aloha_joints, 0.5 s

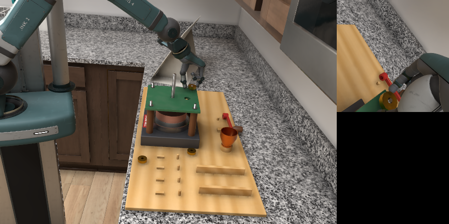R joints -93 28 95 19 0, 15 624 1089, 0 0 -100, -5 100 0, 20, tips 15 23 124, 15 72 125, 7 44 74. Torso joints 700. Base. Camera 980 179 1556, -82 31 -49, 31 95 8
[-1.618, 0.494, 1.665, 0.337, -0.005, 0.21, 0.015, 0.023, 0.124, 0.015, 0.072, 0.125, 0.007, 0.044, 0.074, 0.700, 0.000, 0.000, 0.000]

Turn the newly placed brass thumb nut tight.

[-1.614, 0.500, 1.655, 0.338, 0.001, 0.20, 0.015, 0.023, 0.124, 0.015, 0.071, 0.126, 0.007, 0.044, 0.074, 0.700, 0.000, 0.000, -0.001]
